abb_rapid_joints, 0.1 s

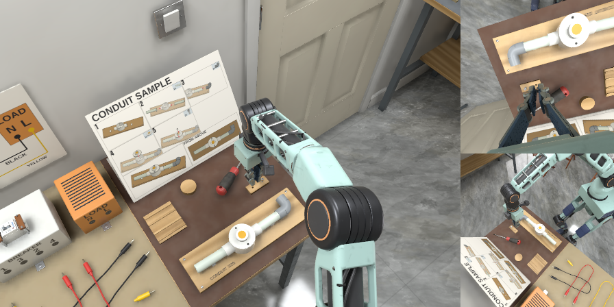R joints 14 50 23 71 -20 62 -12, 646 -15 99, 0 0 -100, -38 92 0, 8. Torso joints 332. Camera 109 147 1082, 54 -10 -84, -21 -98 -2
MoveAbsJ [14.4,50.4,23.0,70.8,-19.9,62.3,-12.3], vmax, fine, tool0;
g_MoveTo 7.7;
Set_torso [332.0];

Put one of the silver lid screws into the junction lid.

MoveAbsJ [16.5,43.5,25.6,81.5,-20.1,59.7,-9.4], vmax, fine, tool0;
g_MoveTo 0.0;
